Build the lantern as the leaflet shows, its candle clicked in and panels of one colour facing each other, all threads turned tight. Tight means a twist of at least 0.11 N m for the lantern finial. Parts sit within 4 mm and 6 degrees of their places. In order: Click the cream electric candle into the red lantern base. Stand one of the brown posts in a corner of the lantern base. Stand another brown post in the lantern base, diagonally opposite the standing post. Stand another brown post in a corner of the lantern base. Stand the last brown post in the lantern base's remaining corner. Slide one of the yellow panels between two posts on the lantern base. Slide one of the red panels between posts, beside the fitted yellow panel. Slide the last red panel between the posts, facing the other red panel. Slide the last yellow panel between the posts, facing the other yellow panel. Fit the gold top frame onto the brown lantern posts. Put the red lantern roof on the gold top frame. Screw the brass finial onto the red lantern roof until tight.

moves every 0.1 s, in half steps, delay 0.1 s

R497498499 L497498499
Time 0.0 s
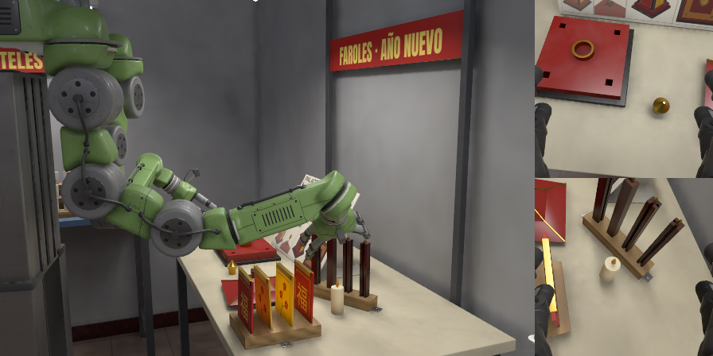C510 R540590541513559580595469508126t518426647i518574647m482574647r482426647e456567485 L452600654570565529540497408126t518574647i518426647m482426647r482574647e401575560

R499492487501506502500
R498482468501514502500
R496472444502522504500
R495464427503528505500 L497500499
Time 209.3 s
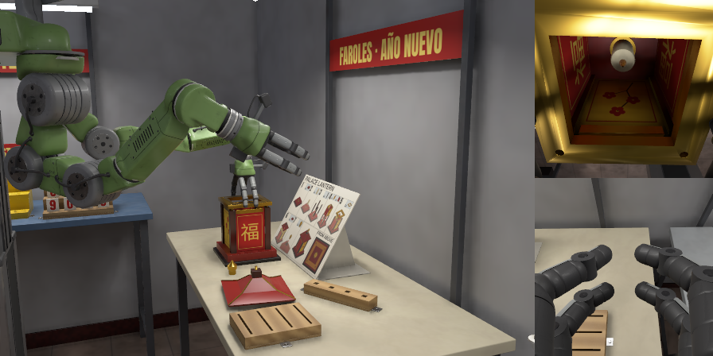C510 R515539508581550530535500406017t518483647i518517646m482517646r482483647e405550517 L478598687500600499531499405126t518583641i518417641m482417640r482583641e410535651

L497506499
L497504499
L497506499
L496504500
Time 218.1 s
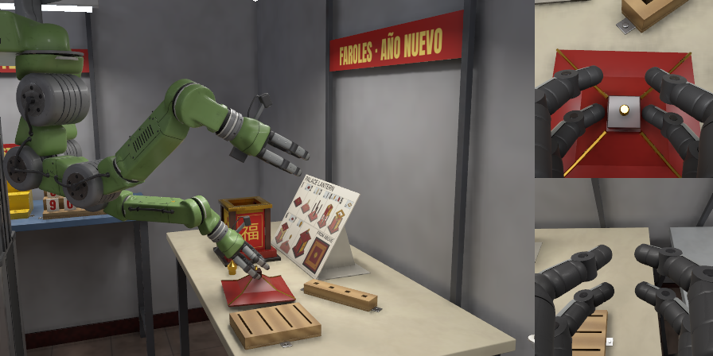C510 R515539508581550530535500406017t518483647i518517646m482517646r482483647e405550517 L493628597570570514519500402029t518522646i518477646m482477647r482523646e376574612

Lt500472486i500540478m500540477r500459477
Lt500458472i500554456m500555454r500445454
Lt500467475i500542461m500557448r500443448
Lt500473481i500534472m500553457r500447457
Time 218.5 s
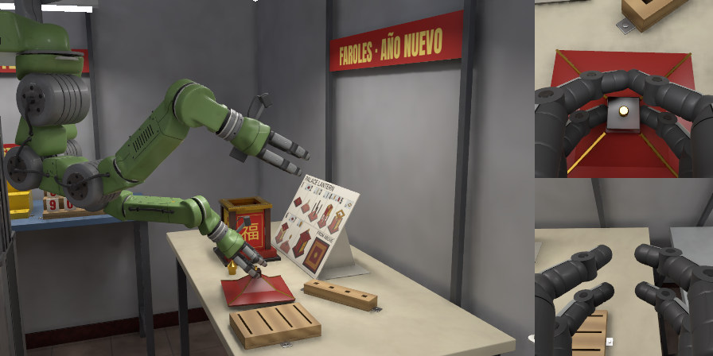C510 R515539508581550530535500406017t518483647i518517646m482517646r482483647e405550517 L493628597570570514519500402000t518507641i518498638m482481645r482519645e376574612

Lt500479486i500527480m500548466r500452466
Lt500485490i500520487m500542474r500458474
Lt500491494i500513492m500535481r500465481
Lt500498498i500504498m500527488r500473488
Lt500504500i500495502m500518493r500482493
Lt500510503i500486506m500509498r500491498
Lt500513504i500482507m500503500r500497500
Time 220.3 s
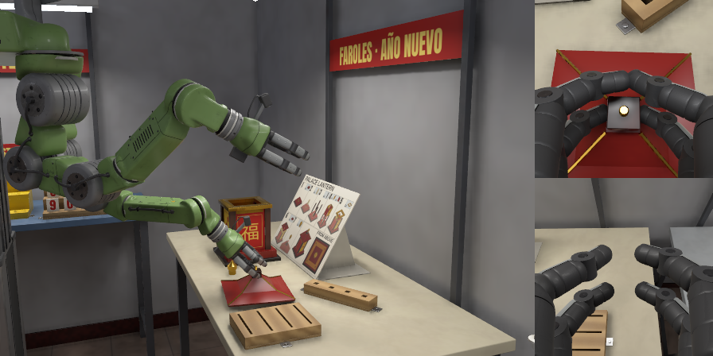C510 R515539508581550530535500406017t518483647i518517646m482517646r482483647e405550517 L493628597570570514519500402000t518509640i518497638m482481646r482519646e376574611

Lt500514505i500480508m500503499r500497499
Lt500493497i500510495m500528487r500472487
Lt500469481i500539470m500549465r500451465
Lt500459470i500550452m500557447r500443447
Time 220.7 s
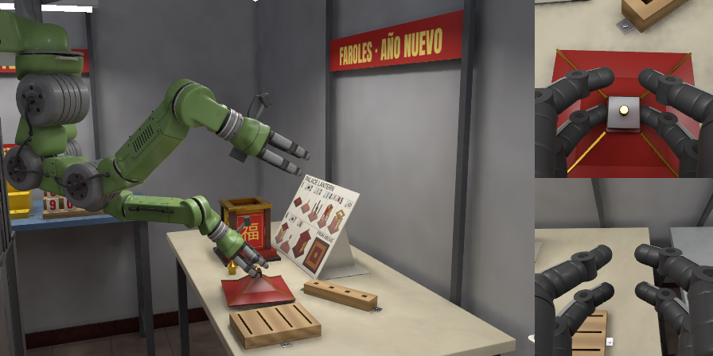C510 R515539508581550530535500406017t518483647i518517646m482517646r482483647e405550517 L493628597570570514519500402007t518513642i518491641m482481646r482519646e376574611

Lt500473479i500535467m500556448r500443448
Lt500478484i500528477m500553456r500447456
Lt500484489i500522484m500548465r500451465
Lt500489493i500515490m500542473r500457473
Lt500495497i500508496m500535481r500464481
Lt500501500i500500501m500527488r500472488
Lt500507503i500492505m500518493r500481493
Lt500513505i500483508m500509498r500491498
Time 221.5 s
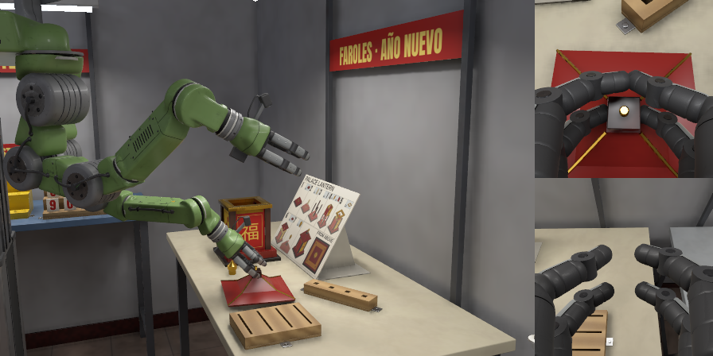C510 R515539508581550530535500406017t518483647i518517646m482517646r482483647e405550517 L493628597570570514519500402000t518509639i518497637m482482645r482519646e376574611

Lt500515505i500479508m500503499r500497499
Lt500492496i500510494m500528486r500472486
Lt500469482i500540470m500549465r500451465
Lt500459470i500550452m500557447r500443447
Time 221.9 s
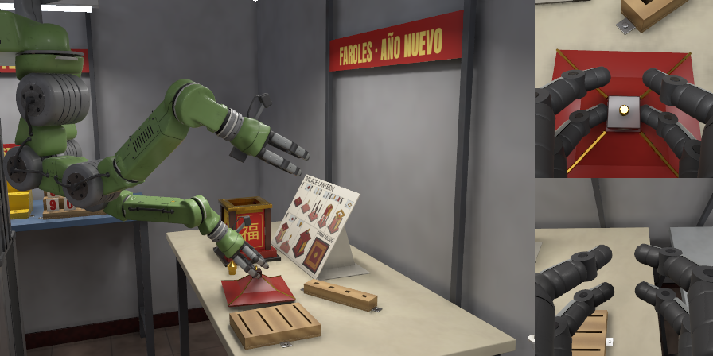C510 R515539508581550530535500406017t518483647i518517646m482517646r482483647e405550517 L493628597570570514519500402021t518520643i518483644m482481646r482520646e376574611

Lt500473480i500534468m500556448r500443448
Lt500479486i500527479m500553457r500447457
Lt500485490i500521486m500548466r500451466
Lt500490495i500514492m500542474r500457474
Lt500496498i500507497m500535481r500464481
Lt500502501i500499502m500527488r500472488
Lt500507503i500491505m500518493r500481493
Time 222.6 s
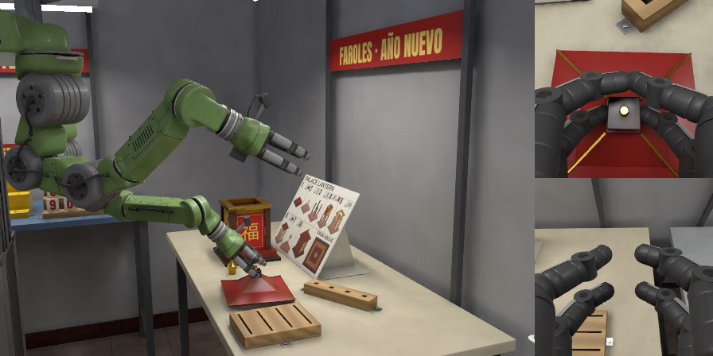C510 R515539508581550530535500406017t518483647i518517646m482517646r482483647e405550517 L493628597570570514519500402000t518508638i518498636m482482645r482519645e376574611

Lt500513505i500483508m500509498r500491498
L498494501t500506503i500491504m500514495r500485495
L498488501t500482491i500522486m500539477r500460477
L498482501t500463475i500545460m500555453r500445453
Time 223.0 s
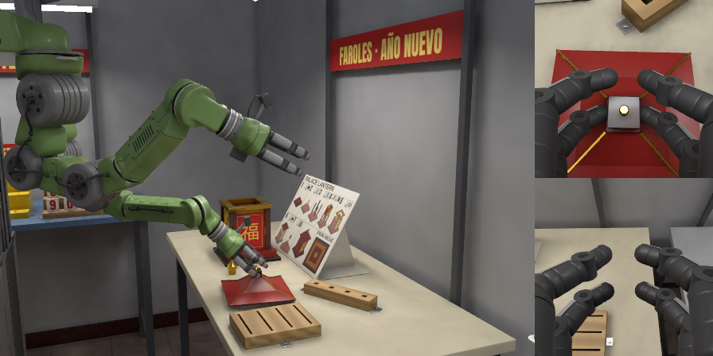C510 R515539508581550530535500406017t518483647i518517646m482517646r482483647e405550517 L493628597570571514519500402017t518519643i518486643m482481646r482520646e376574612

L498476501t500466475i500542460m500557447r500443447
L496474502t500476482i500531473m500555452r500445452
L496474502t500481488i500525482m500551461r500449461
L498482501t500487492i500519488m500546469r500455469
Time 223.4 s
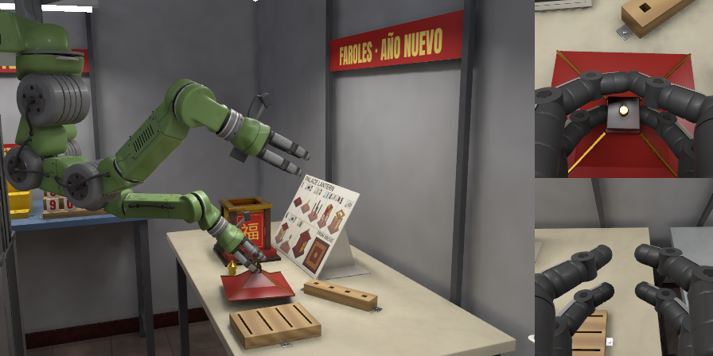C510 R515539508581550530535500406017t518483647i518517646m482517646r482483647e405550517 L493624597570570513519500402000t518507638i518498635m482482645r482518645e375573612

Lt500493495i500512493m500539477r500461477
Lt500498499i500504498m500532484r500468484
Lt500504502i500496503m500523490r500477490
Lt500510504i500487506m500514495r500486495
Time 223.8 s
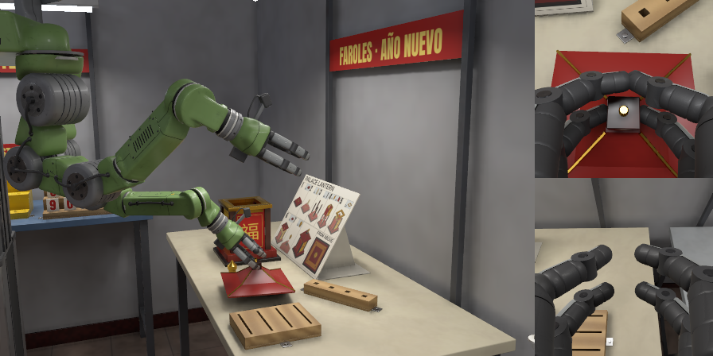C510 R515539508581550530535500406017t518483647i518517646m482517646r482483647e405550517 L493622597570570514519500402000t518509638i518498636m482481646r482519646e375573612

Lt500516506i500479509m500504499r500496499
Lt500506503i500491504m500512496r500488496
Lt500481491i500524486m500538479r500462479
Lt500461474i500548459m500555455r500446455
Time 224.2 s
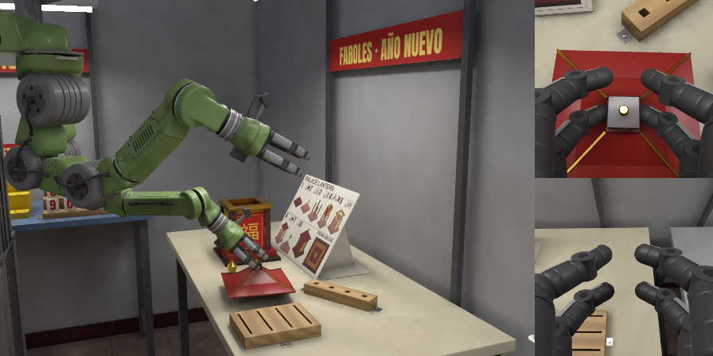C510 R515539508581550530535500406017t518483647i518517646m482517646r482483647e405550517 L493622597570570514519500402024t518522644i518482644m482480646r482520646e375573612

Lt500464473i500545457m500557447r500443447
Lt500476483i500531474m500554453r500446453
Lt500482488i500524483m500550462r500450462
Lt500488493i500517490m500544471r500456471
Lt500493497i500511495m500538479r500462479
Lt500499500i500503500m500530486r500470486
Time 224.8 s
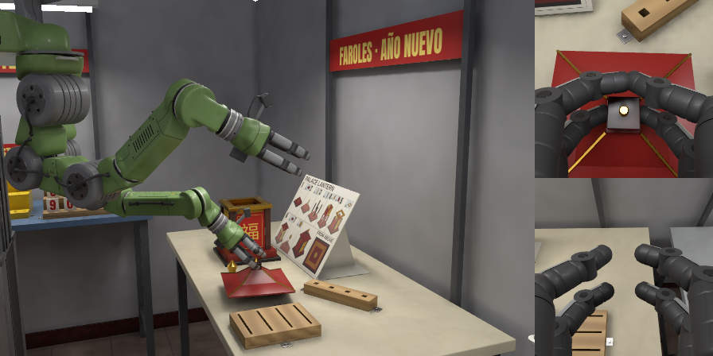C510 R515539508581550530535500406017t518483647i518517646m482517646r482483647e405550517 L493622597570570514519500402000t518507638i518498636m482482645r482519645e375573612

Lt500505502i500495503m500521491r500479491
Lt500511504i500486507m500512496r500488496
Lt500516505i500479508m500503499r500497499
Lt500499500i500499500m500520492r500479492
